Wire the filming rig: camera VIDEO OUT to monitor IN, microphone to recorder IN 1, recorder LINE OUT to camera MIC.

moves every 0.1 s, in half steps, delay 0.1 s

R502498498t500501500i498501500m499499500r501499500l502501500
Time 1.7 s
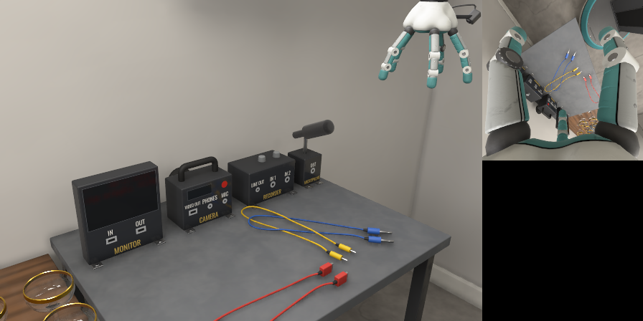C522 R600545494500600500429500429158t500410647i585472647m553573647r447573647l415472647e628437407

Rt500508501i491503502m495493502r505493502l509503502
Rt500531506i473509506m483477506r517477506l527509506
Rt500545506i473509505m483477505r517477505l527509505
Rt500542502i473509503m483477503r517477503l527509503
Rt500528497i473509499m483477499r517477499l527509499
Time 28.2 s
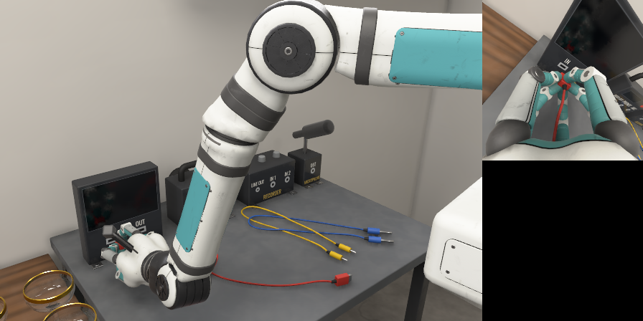C522 R440627444440525576580530552011t500484645i515496643m508514645r495508640l492497641e518518386

R490512517t500523484i472508479m482472475r512483484l521507483
Rt500518488i478506485m486477482r509488490l515506489
R504496501t500516490i481505488m488480485r508490492l512505491
R504496503r508490492
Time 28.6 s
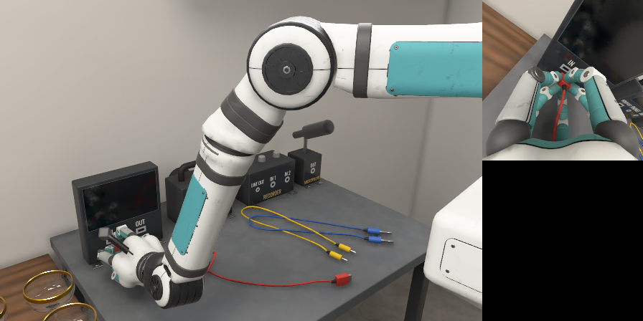C522 R438629446440525576580530553011t500484645i515496643m507514645r494507640l492497641e519521387

hold
hold
R504498501
R504496503
R504496503
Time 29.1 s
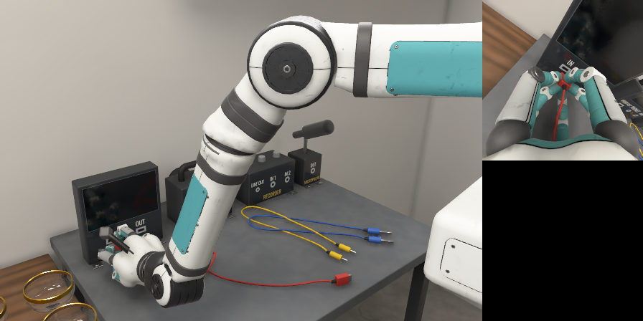C522 R439629447440525576580530553011t500484645i515496643m507514645r494507641l492496641e519521388

hold
hold
R495500507504502497500
R490502517507504493500
R490502517507504495500
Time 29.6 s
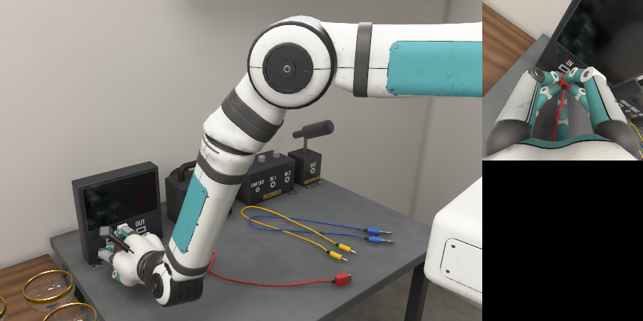C522 R438629448441525577581527553011t500484645i515496643m507514645r494507641l492496641e519523388

R492500513
R495496509
R497496508
R499498504
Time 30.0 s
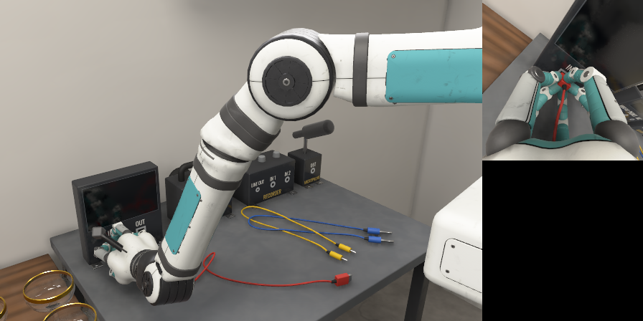C522 R436630451443524578582525552011t500484645i515496643m507514645r494507641l492496641e519525388

R499498504t500518489i479506486m488478483r509489490l514506489
Rt500520487i476506483m486475480r511486488l517507487
Rt500522485i474507480m484473477r512484485l519507484
Rt500523484i473508479m484472476r513483484l521508483
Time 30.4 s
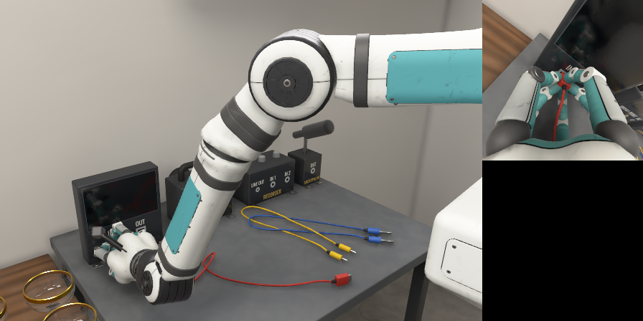C522 R436630451443524578582525552011t500484645i515496643m507514645r494507640l492496641e519525388

R499500504
R497502506
R495504509
R492502511
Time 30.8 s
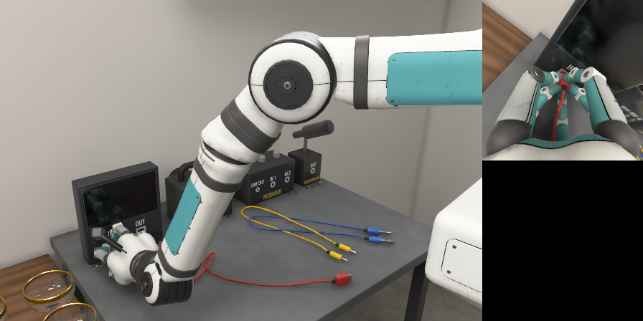C522 R435630451443524578582525552011t500485645i514497643m506515645r494507640l492496641e519526388

R490502517
R487500520i473506481
hold
hold
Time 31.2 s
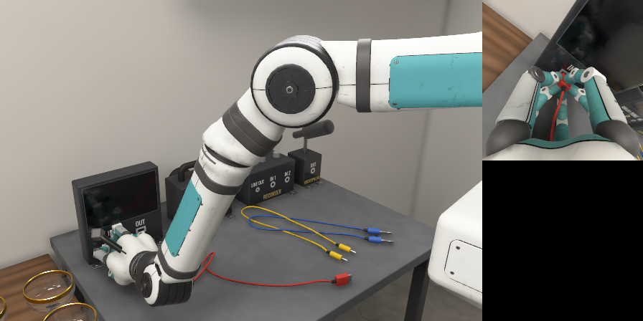C522 R435630451443524578582525552011t500485645i514498642m505515644r493507640l492496641e519527388

hold
R494502513
R497504510500500502500
R497508510502500502500
